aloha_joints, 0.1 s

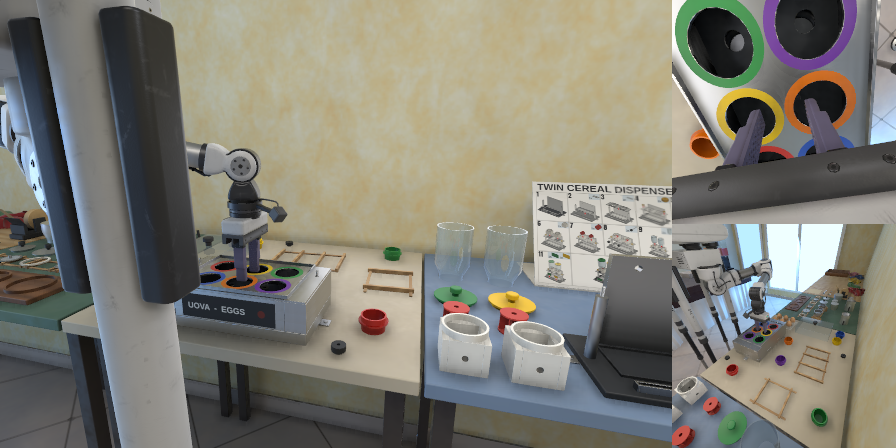R joints -69 101 95 139 87 79 21, 556 -1 100, 0 0 -100, -100 0 0, 45. Torso joints 647. Base. Camera -71 -345 370, 94 23 -23, 24 -97 1
[-1.204, 1.759, 1.657, 2.434, 1.512, 1.374, 0.359, 0.41, 0.647, 0.000, 0.000, 0.000]

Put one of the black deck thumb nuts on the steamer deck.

[-1.208, 1.796, 1.575, 2.438, 1.427, 1.398, 0.267, 0.41, 0.648, 0.000, 0.000, 0.000]
